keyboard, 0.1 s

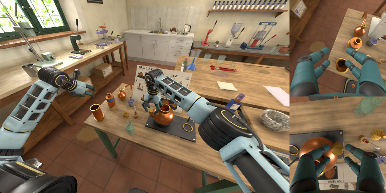R 45 447 392, 1 100 0, -91 1 41, 36, tips 18 -26 131, 19 26 131, -19 25 131, -19 -28 131. L -344 369 454, 1 82 57, 100 0 -1, 40, tips 19 28 131, 19 -28 131, -19 -28 131, -19 28 131. Base. Head 16 41. Camera 588, 0 66 75, 100 0 0

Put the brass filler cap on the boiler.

R> f1 s3 q12 x11 ring 0 8 0 L> x1
